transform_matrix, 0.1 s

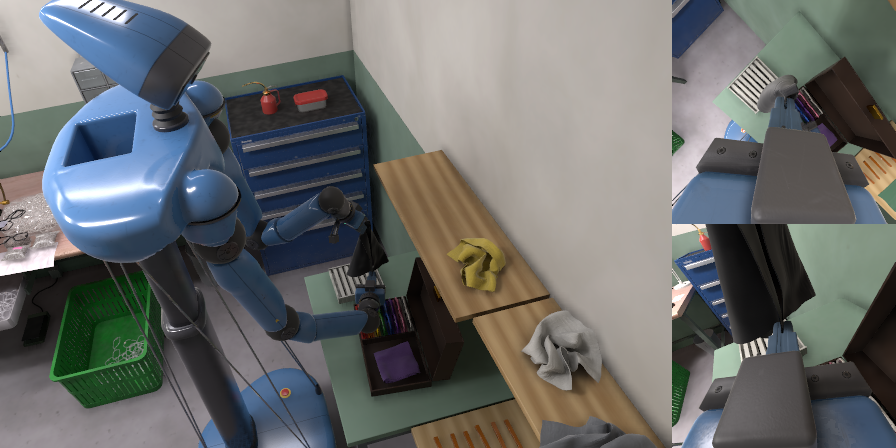R 487 86 176, 34 92 -18, 94 -34 -1, 2. L 468 114 382, 42 29 -86, 57 -82 0, 2. Base. Camera 201 -1064 1463, 12 75 -66, 97 -24 -9
right matrix: 0.069 0.939 0.337 0.487 0.165 -0.344 0.924 0.086 0.984 -0.009 -0.178 0.176; gripper: 0.002
left matrix: 0.708 0.570 0.417 0.468 0.490 -0.822 0.291 0.114 0.508 -0.002 -0.861 0.382; gripper: 0.002
base: 0.000 0.000 0.000

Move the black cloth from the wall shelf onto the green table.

right matrix: 0.069 0.938 0.340 0.487 0.164 -0.347 0.924 0.086 0.984 -0.008 -0.178 0.176; gripper: 0.000
left matrix: 0.707 0.571 0.417 0.468 0.491 -0.821 0.292 0.114 0.509 -0.002 -0.861 0.382; gripper: 0.001
